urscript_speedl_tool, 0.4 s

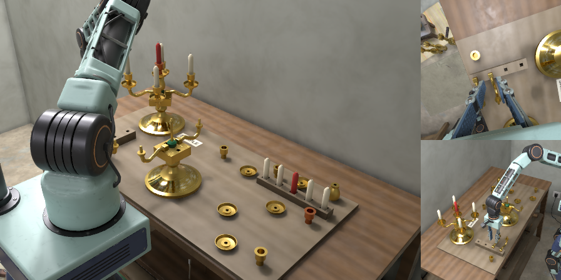R -344 689 1254, -3 100 4, 72 0 69, 31. Base. Camera 1613, 1 51 86, 100 -1 0

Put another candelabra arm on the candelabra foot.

speedl(in_tool([0.001, -0.002, 0.023, 0.01, 0.01, -0.05]), a=5)
rq_move(197)
set_base([0.000, 0.000, 0.000])
